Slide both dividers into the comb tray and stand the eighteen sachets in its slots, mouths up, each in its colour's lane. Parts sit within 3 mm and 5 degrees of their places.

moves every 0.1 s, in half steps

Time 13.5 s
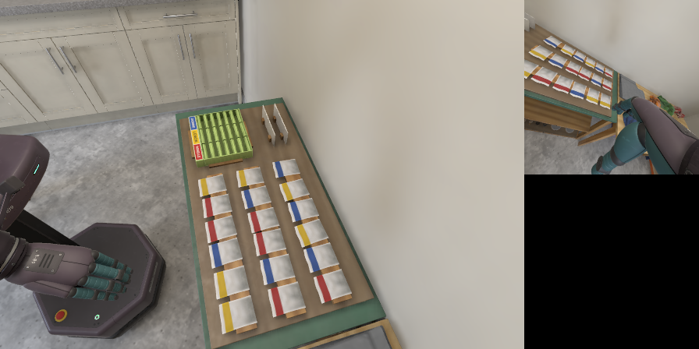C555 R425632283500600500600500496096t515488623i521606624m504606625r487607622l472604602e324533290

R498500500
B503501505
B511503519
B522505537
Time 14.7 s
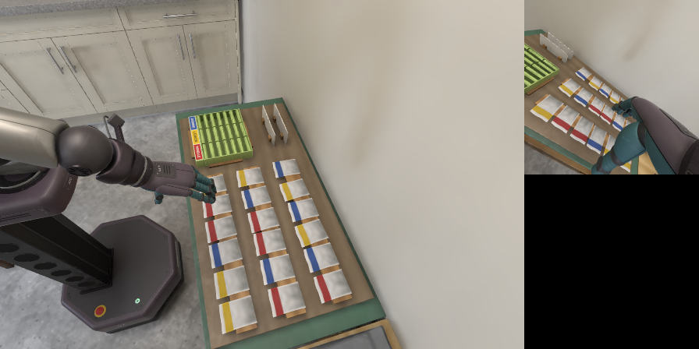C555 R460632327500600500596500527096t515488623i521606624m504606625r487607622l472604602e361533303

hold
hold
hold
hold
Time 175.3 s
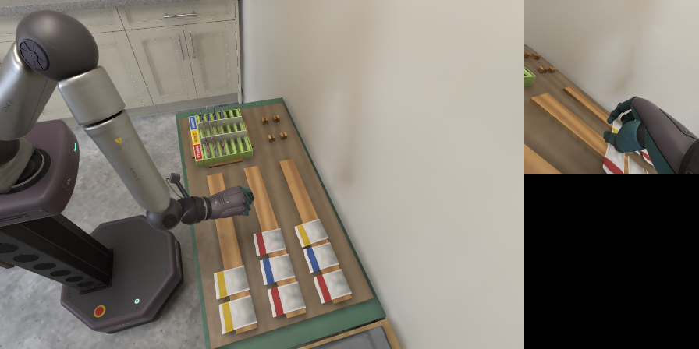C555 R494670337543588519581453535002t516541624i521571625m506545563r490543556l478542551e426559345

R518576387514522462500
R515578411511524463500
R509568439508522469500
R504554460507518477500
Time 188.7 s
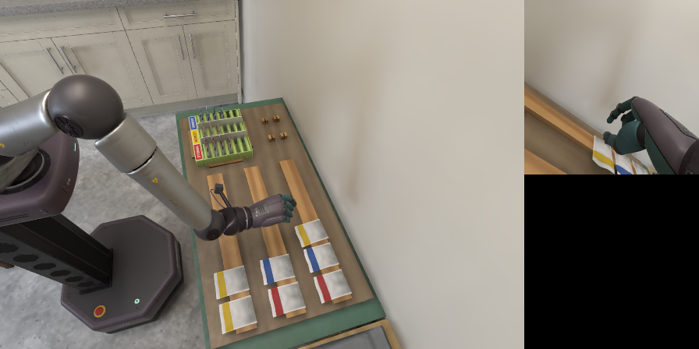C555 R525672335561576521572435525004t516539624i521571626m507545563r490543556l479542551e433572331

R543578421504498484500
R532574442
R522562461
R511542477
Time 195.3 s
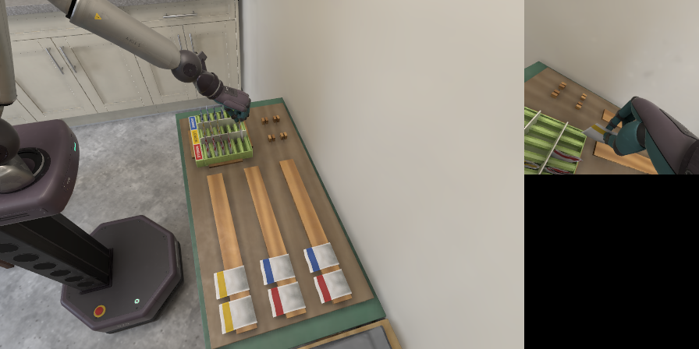C555 R486648409505600500599495512000t516538623i517553625m506545563r490543556l478542551e390541386

R426512611499492510500t503509497
R431516601499490508500
R444516583499490506500
R457512563499490504500
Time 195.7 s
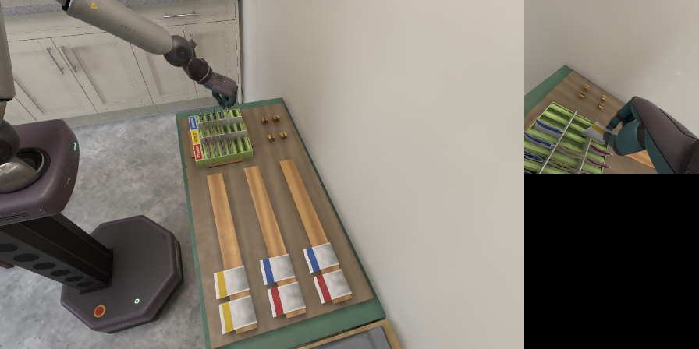C555 R475651426500600499599500516000t516538623i517553625m506545563r490543556l478542551e383543394

R473508537
R485504518
hold
hold
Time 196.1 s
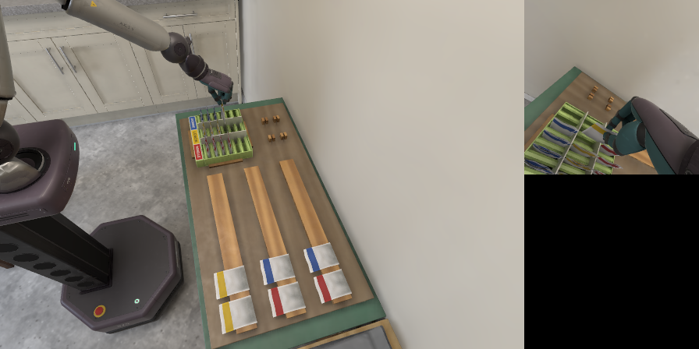C555 R471652431499600499598501519000t516538623i517553625m506545563r490543556l478542551e382544396

hold
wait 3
R501498494
hold
hold
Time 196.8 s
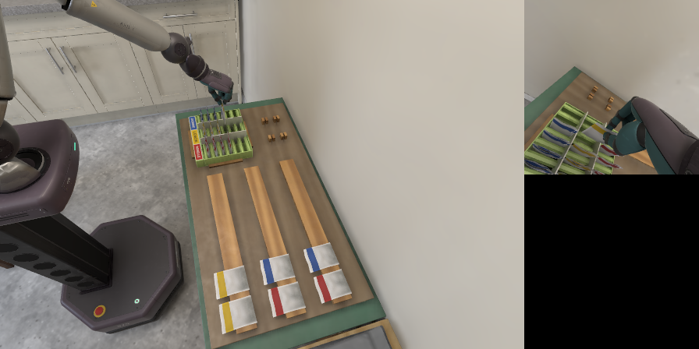C555 R471652431499600499598501519000t516538623i517553625m506545563r490543556l478542551e382544395

hold
hold
R499516496501500494500
R499534496503498492500
R497562495
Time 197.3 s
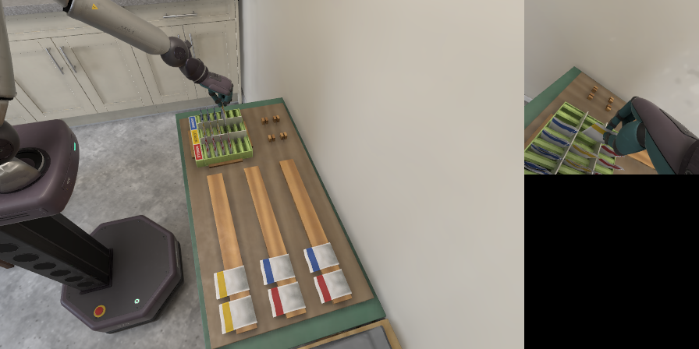C555 R472655430502600500598498520000t516538623i517553625m506545563r490543556l478542551e382545397

R499578496
R498586498
R498584498500500498500
R498572498
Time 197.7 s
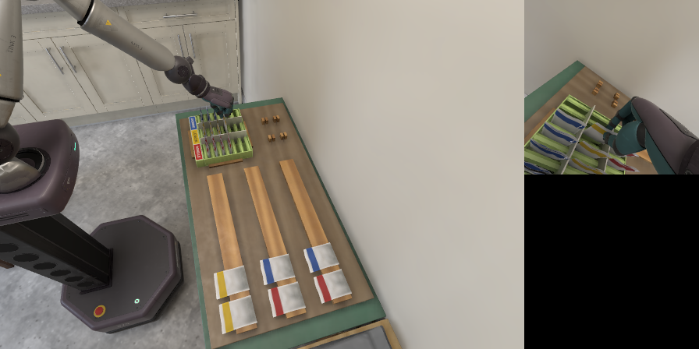C555 R472668430503600500598497520000t516538623i517553625m506545563r490543556l478542551e385552403

R498560498
R500542498
R500528498
R500514498
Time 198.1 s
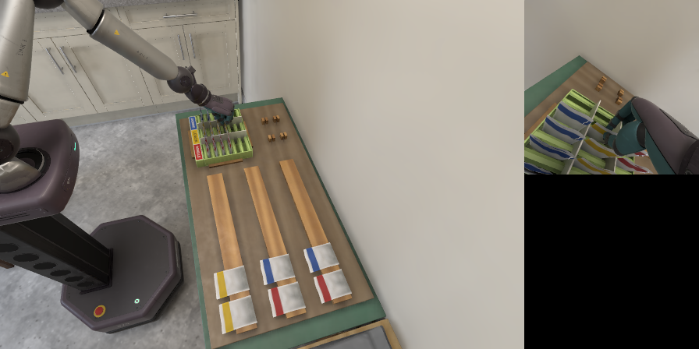C555 R472675430503600500598497520000t516538623i517553625m506545563r490543556l478542551e387557407

hold
hold
hold
Rt501500500i499502500l501500500
Rt500499500
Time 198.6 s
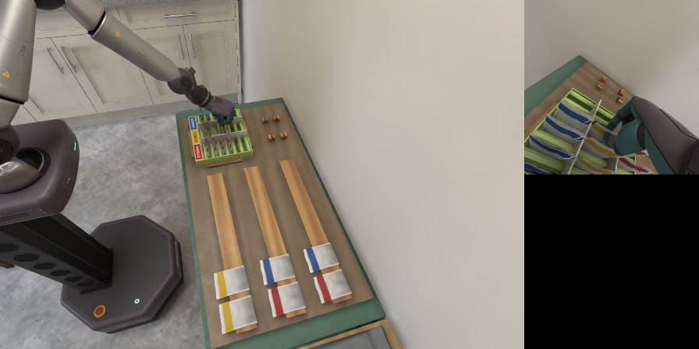C555 R472676430503600500598497520000t516538623i517554625m506545563r490543556l478542551e388558407

Rt500501500i499502500
Rt500501500i500502500
Rt500501500i500502500
Ri500502500
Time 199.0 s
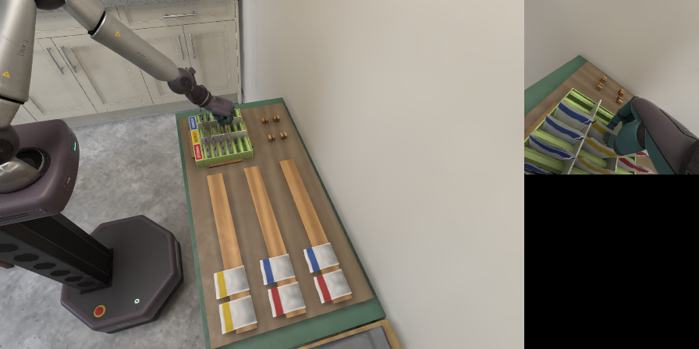C555 R472676430503600500598497520000t516538624i516557625m506545563r490543556l479542551e388558407

Ri499502500
Ri499502500
Ri500502500
Ri501503500
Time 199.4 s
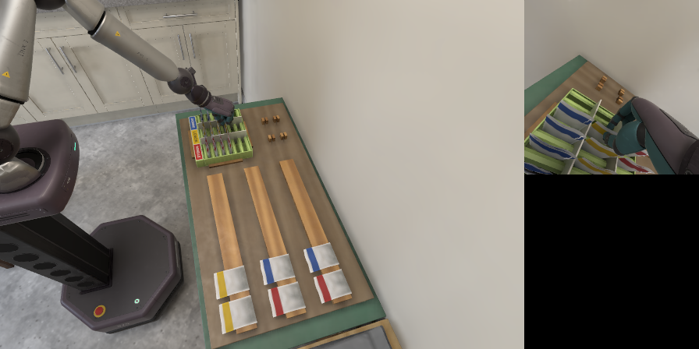C555 R472676430503600500598497520000t516538624i516559625m506545563r490543556l479542551e388558407

hold
Ri501503500
hold
Ri501502500
R498490498i501502500
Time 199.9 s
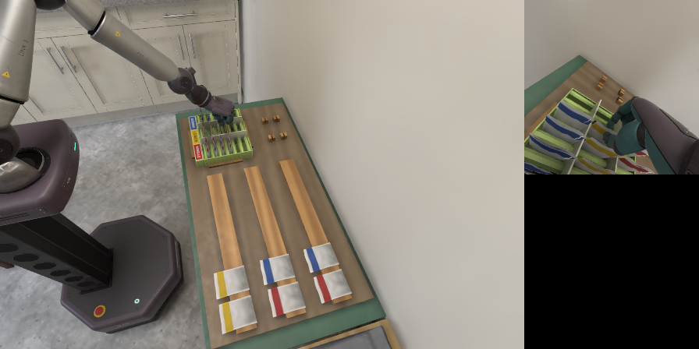C555 R472676430503600500598497520000t516538624i517562625m506545563r490543556l479542551e388558407

R498476498i501502500
R499450496i501502500
R499424492i501502500
R499414467500496500500i501502500
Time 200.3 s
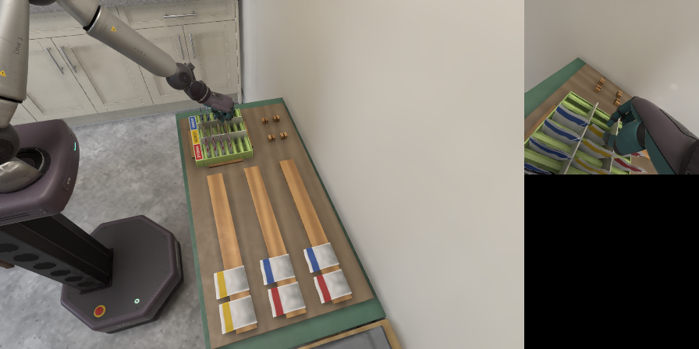C555 R472670430503600500598497520002t516538624i519565625m506545563r490543556l479542551e386554405

R498424429500494500500i501502500
R497446391500492500500i502502500
R498466368500490500500i502502500
R498482358500488500500i501503500
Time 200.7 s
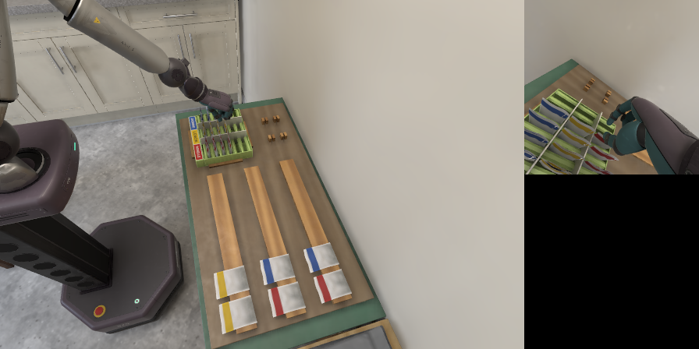C555 R472660417503600500597497523003t517538624i521567625m506545563r490543556l479542551e388543391

R498490356500488498500i500503500
R496496354503490494500i500503500
R496500356503492492500
R494502354504494488500e529482393
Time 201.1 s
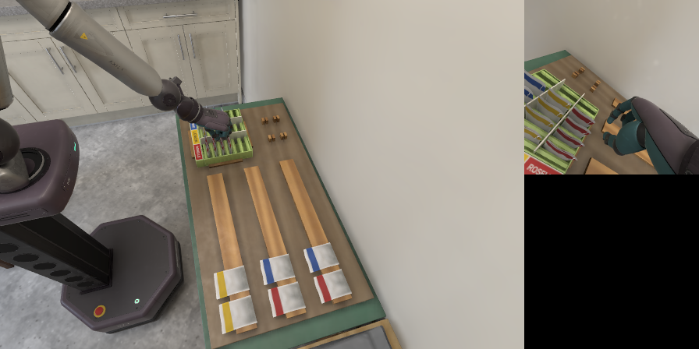C555 R472659394505600501596495529005t516538624i521571625m506545563r490543556l479542551e395536371

R496504356504494488500e526490401
R494506354506494487500
R494508356506496485500
R494510354506496483500
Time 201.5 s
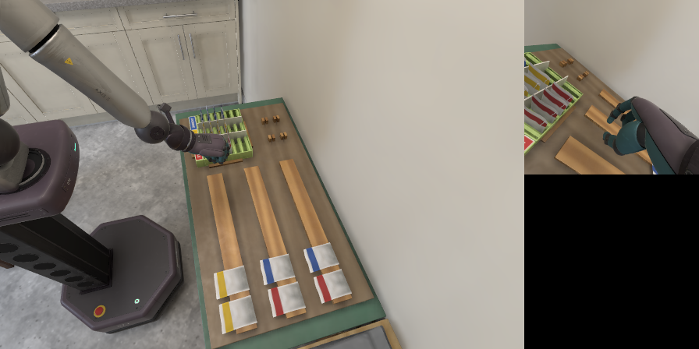C555 R472660371513599504594487532005t516538624i521571625m506545563r490543556l479542551e399535355

R494510354506498483500
R494512354506498483500
R494512356507498481500
R494514356507498481500
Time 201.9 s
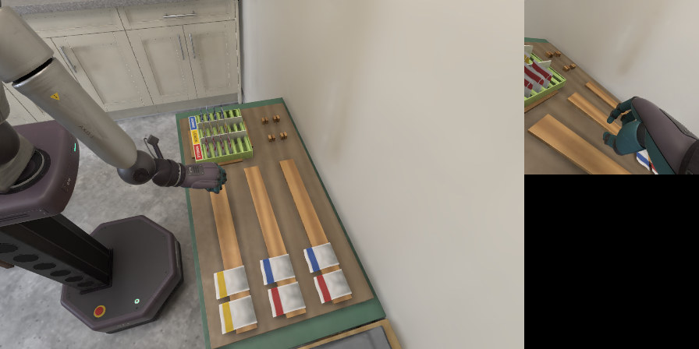C555 R472662351521598507592478532005t516538624i521571625m506545563r490543556l479542551e404537342

R492518355507498479500
R494520356509498477500
R494526356510500475500
R494532358510500475500
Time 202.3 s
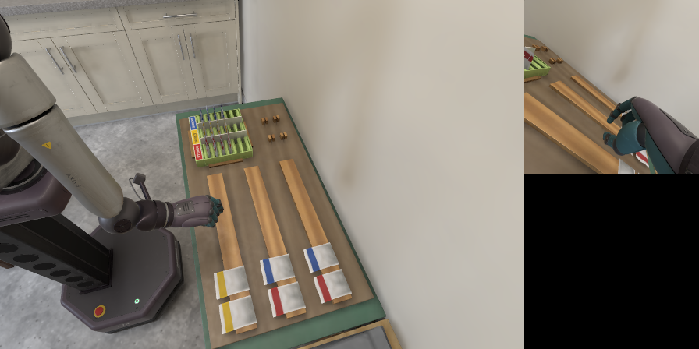C555 R472665326534593512588464532005t516538624i521571625m506545563r490543556l479542551e410544328

R494538360510502473500
R493548364510504469500
R493560368511506465500
R491570381511508463500
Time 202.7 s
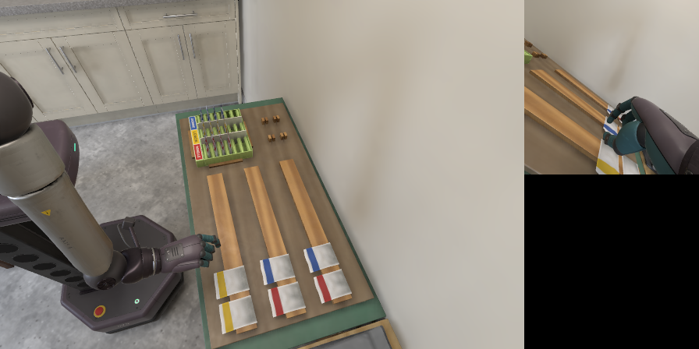C555 R472672304548586517581449528005t516538624i521571625m506545563r490543556l479542551e417558310

R490578402511510463500
R492572428511510467500
R493560452508508475500
R496540473505506482500
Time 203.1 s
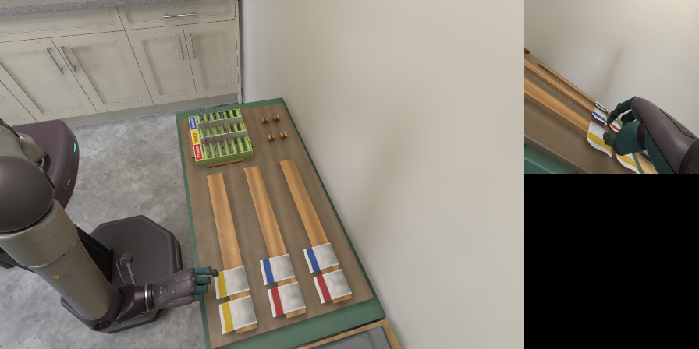C555 R471683291564575519572434521005t516538624i521571625m506545563r490543556l479542551e419578293

hold
hold
hold
hold
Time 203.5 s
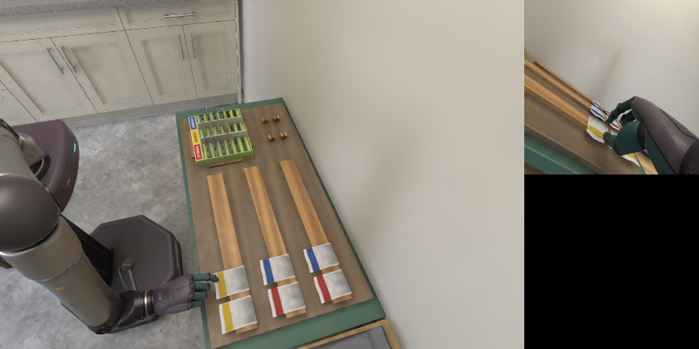C555 R471686289567572518569431519005t516538624i521571625m506545563r490543556l479542551e418583290

hold
hold
R497498504
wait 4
R504508503t498489501i494499500m500499512r500497510l500497509
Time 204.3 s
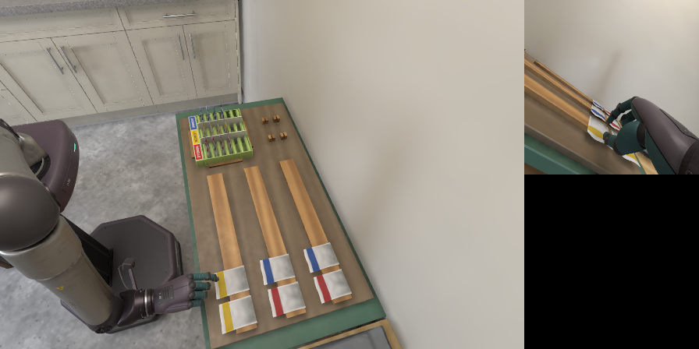C555 R471686289567572518569431519005t516538624i521571625m506545563r490543556l479542551e419583291

R507518505
R511526506i495498500
R513530506t500496500i499496500m500500503
R515524506
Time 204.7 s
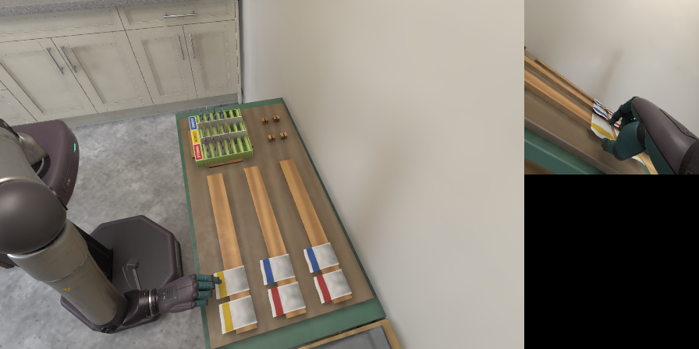C555 R473689290567572518569431519014t515528625i515570625m506544574r490540565l479539560e420586290

R519518507i500497500
R521510507
R523504507
R517500506
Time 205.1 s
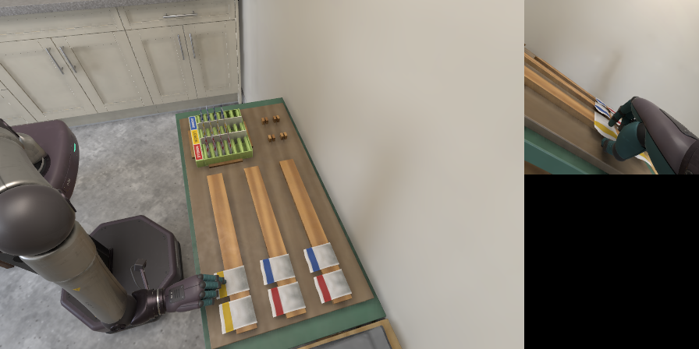C555 R476692291567572518569431519012t515528624i515567625m506543574r490540566l478539560e421588291

hold
hold
hold
hold
R500494502t500504500i500495500
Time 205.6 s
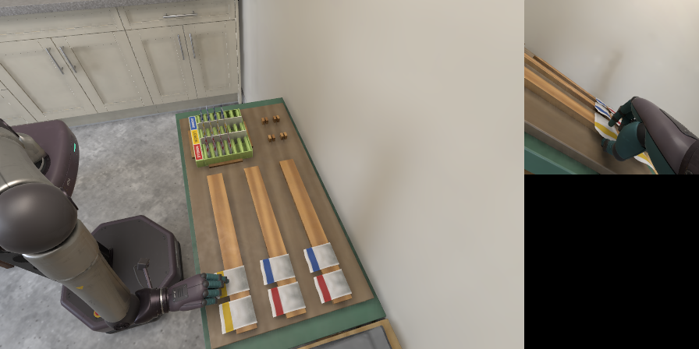C555 R478692291567572518570431519012t515528624i515567625m506543574r490540566l478539560e421588292

R500488502
R498484502t500504500i500495500
R498482500t500504500i501494500
R498482500t500504500i501494500
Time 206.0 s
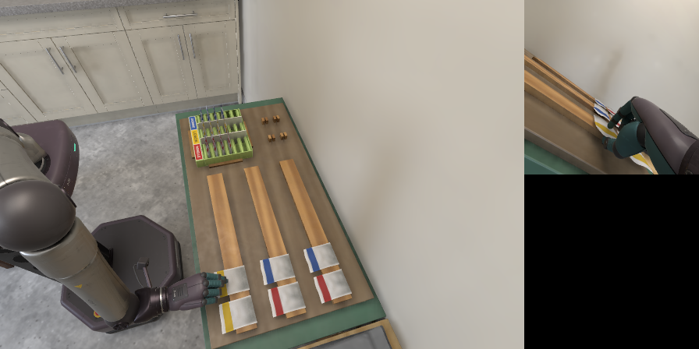C555 R478690291567572518569431519005t515532624i516561626m506543574r490540566l478539560e421587292

R498484500t500504500i501494500
R500484502t500501500i500498499
R500484502t500504499i500494498m500500499r500500499l500500499
R500484502t500508497i501491496m500500497r500500497l501500497
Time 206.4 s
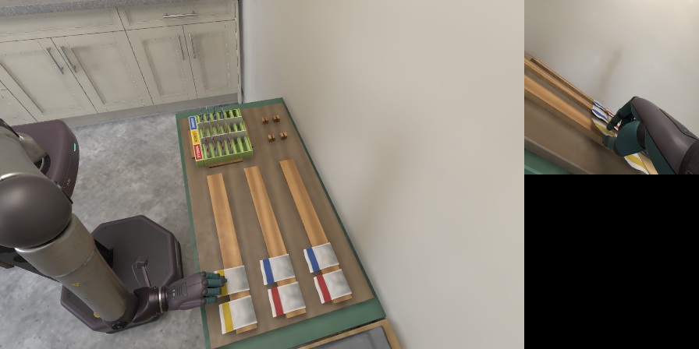C555 R478688291567572518569431519001t515534624i516557625m506543574r490540566l478539560e421585292

R500484502t501510496i502490496
R501478504m500500497r500500497
R505466509500500502500t501509497m500500497r500500497l501501497
R507442521499500506500i501492498m500500497
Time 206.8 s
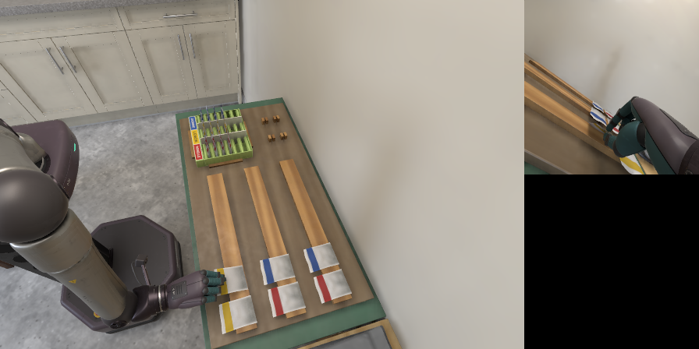C555 R479685292567572518570431519000t516538623i517555624m506544571r490540562l479539556e420582294

R507420537496502514500m500500497r500500497
R503402561495502522500m500500497r500500497l500500498
R498394583492502527500i501491497m500500497l500500498
R496398602492502531500
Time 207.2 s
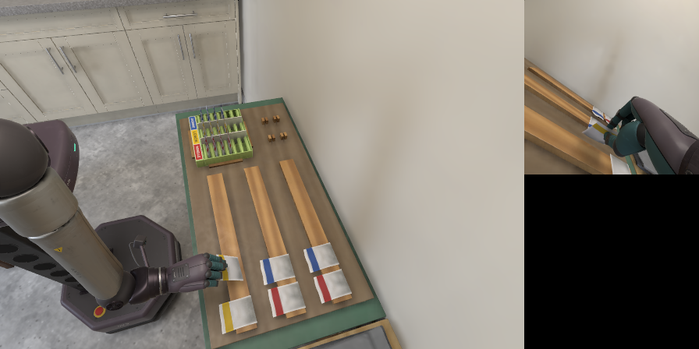C555 R480671299560579516576438520000t515539623i516554625m506544567r490540559l479540553e418564304

R493410618491504533500m500500497r500501498l500501498
R496428629492504531500
R495442637492502529500
R496452641494502527500m500501498r499501499l500501499
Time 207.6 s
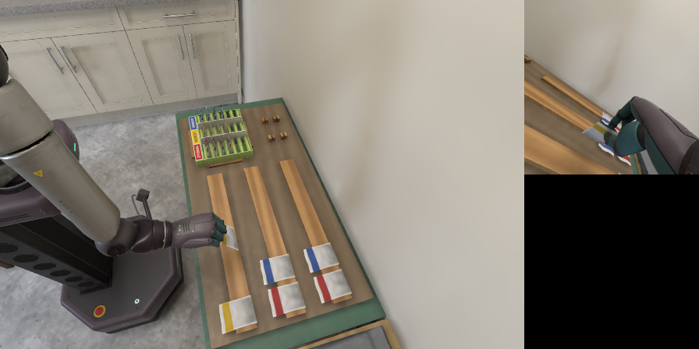C555 R479659318545588511586453521000t515539623i516554625m506544564r491541557l479541552e410545323

R498458645494502525500
R498464645494502525500
R498468645495502523500r500502499
R498472645495502523500
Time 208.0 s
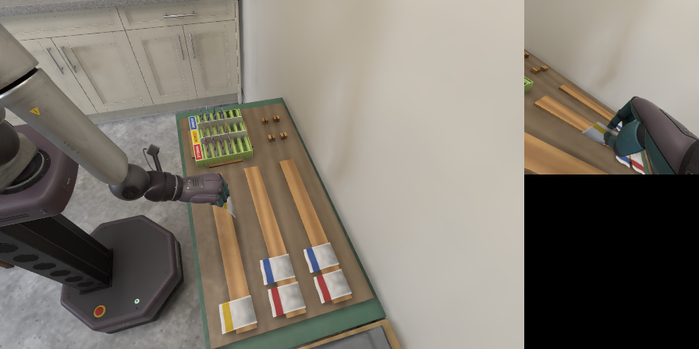C555 R479654341533594508592466521000t515539623i516554625m506545563r490542556l478542551e400535338

R499474647495502523500
R499478647495502522500
R499480647495502522500
R497482647495502520500
